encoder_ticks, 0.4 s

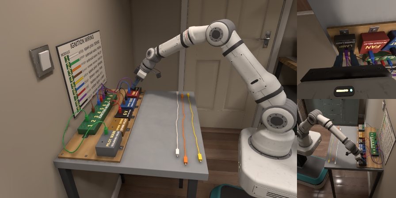R joints 16 38 80 30 35 -52, 779 -139 906, 55 14 -82, -26 97 0, 22. Torso joints 364. Base. Camera 279 785 1350, 36 -81 -46, -92 -39 -4
2231,2477,2956,2391,2452,1459,22,364,0,0,2048

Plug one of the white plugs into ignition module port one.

2235,2431,2956,2307,2516,1477,22,364,0,0,2048
